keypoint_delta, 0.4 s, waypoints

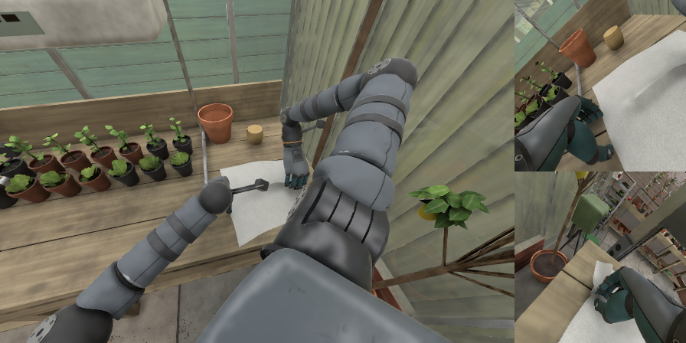R 139 491 363, 0 100 0, 22 0 -97, 0, tips 15 45 121, 20 58 124, 4 58 123, -12 55 122, -27 58 109. L -97 482 278, 0 100 0, 30 0 -95, 54, tips 15 -13 124, 21 -82 125, 4 -82 125, -12 -82 122, -28 -84 109. Camera 510, 0 77 64, 100 0 0

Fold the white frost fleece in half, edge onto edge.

R500500500t502509496i500492498m500499499l500500500 L500500500499499499499499499t500500500i499500500m500500500r500500500l500500500
